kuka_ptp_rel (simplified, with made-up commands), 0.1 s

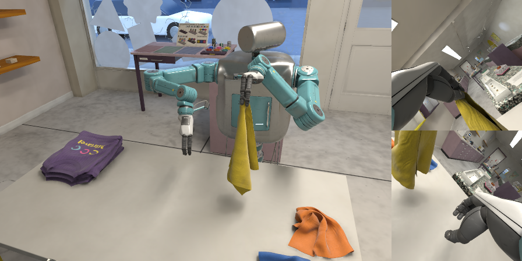R joints 102 50 -90 110 64 -68 54, 550 -184 1002, 0 0 -100, 98 21 0, 41, tips 15 19 124, 21 75 125, 4 75 126. L joints 84 8 -48 112 0 -102 48, 578 36 1242, 71 -1 -71, -71 0 -71, 0, tips 15 -40 125, 21 -48 125, 4 -47 126. Torso joints 278. Base. Camera 1457 180 1618, -82 -30 -48, -32 95 -4

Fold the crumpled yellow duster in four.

R: GRIP(41.1)
